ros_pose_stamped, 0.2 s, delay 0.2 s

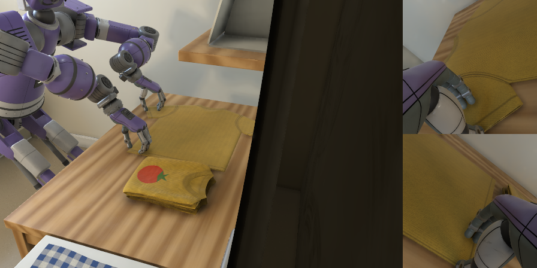R 521 -156 16, 3 0 -100, 100 0 3, 36, tips 15 21 124, 21 72 125, 4 72 125, -12 73 122. L 445 136 16, 2 0 -100, -88 -47 -2, 35, tips 15 -22 125, 21 -72 125, 4 -72 125, -12 -73 122. Base. Camera 980 -996 592, -24 84 -49, 96 29 3
right_pose: {position: {x: 0.5212, y: -0.1555, z: 0.0156}, orientation: {x: 0.709, y: 0.706, z: 0.009, w: 0.010}}
right_gripper: {position: 0.0358}
right_thumb: {thumb_x: 0.0151, thumb_y: 0.0214, thumb_z: 0.1244}
right_index: {index_x: 0.0210, index_y: 0.0722, index_z: 0.1251}
right_middle: {middle_x: 0.0041, middle_y: 0.0721, middle_z: 0.1250}
right_ring: {ring_x: -0.0124, ring_y: 0.0728, ring_z: 0.1217}
left_pose: {position: {x: 0.4454, y: 0.1364, z: 0.0160}, orientation: {x: -0.858, y: 0.513, z: -0.006, w: 0.006}}
left_gripper: {position: 0.0352}
left_thumb: {thumb_x: 0.0148, thumb_y: -0.0219, thumb_z: 0.1246}
left_index: {index_x: 0.0209, index_y: -0.0718, index_z: 0.1253}
left_middle: {middle_x: 0.0041, middle_y: -0.0725, middle_z: 0.1249}
left_ring: {ring_x: -0.0124, ring_y: -0.0732, ring_z: 0.1217}
base: {forward: 0.0000, left: 0.0000, turn_left: 0.000}

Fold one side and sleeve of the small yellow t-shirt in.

right_pose: {position: {x: 0.5227, y: -0.1553, z: 0.0133}, orientation: {x: 0.709, y: 0.706, z: 0.009, w: 0.010}}
right_gripper: {position: 0.0275}
right_thumb: {thumb_x: 0.0149, thumb_y: 0.0264, thumb_z: 0.1243}
right_index: {index_x: 0.0210, index_y: 0.0682, index_z: 0.1251}
right_middle: {middle_x: 0.0041, middle_y: 0.0681, middle_z: 0.1250}
right_ring: {ring_x: -0.0124, ring_y: 0.0675, ring_z: 0.1217}
left_pose: {position: {x: 0.4468, y: 0.1374, z: 0.0137}, orientation: {x: -0.858, y: 0.513, z: -0.006, w: 0.007}}
left_gripper: {position: 0.0270}
left_thumb: {thumb_x: 0.0149, thumb_y: -0.0264, thumb_z: 0.1244}
left_index: {index_x: 0.0209, index_y: -0.0671, index_z: 0.1253}
left_middle: {middle_x: 0.0041, middle_y: -0.0674, middle_z: 0.1252}
left_ring: {ring_x: -0.0124, ring_y: -0.0681, ring_z: 0.1217}
